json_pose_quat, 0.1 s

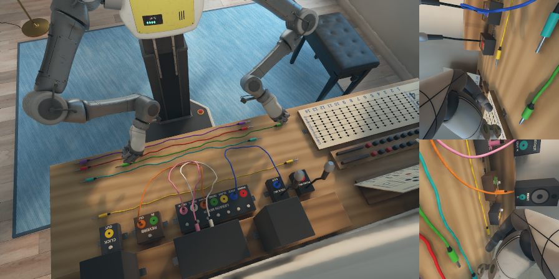R 443 -276 89, 1 -73 -68, 100 0 1, 13, tips 15 30 134, 16 71 136, 7 47 80, -11 44 71. L 432 446 88, -3 74 -67, -100 -5 -2, 13, tips 15 -30 135, 17 -72 135, 7 -47 80, -11 -43 71. Base. Camera 947 -97 1074, -44 16 -88, 28 96 4
{"right": {"position": [0.443, -0.276, 0.089], "rotation": [0.285, 0.649, 0.648, -0.280], "gripper": 0.013, "thumb": [0.015, 0.030, 0.134], "index": [0.016, 0.071, 0.136], "middle": [0.007, 0.047, 0.080], "ring": [-0.011, 0.044, 0.071]}, "left": {"position": [0.432, 0.446, 0.088], "rotation": [0.283, -0.667, 0.627, 0.288], "gripper": 0.013, "thumb": [0.015, -0.030, 0.135], "index": [0.017, -0.072, 0.135], "middle": [0.007, -0.047, 0.080], "ring": [-0.011, -0.043, 0.071]}, "base": [0.000, 0.000, 0.000]}

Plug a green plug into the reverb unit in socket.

{"right": {"position": [0.444, -0.293, 0.063], "rotation": [0.306, 0.633, 0.642, -0.307]}, "left": {"position": [0.432, 0.452, 0.062], "rotation": [0.302, -0.648, 0.625, 0.314], "index": [0.016, -0.072, 0.135], "ring": [-0.011, -0.043, 0.070]}}
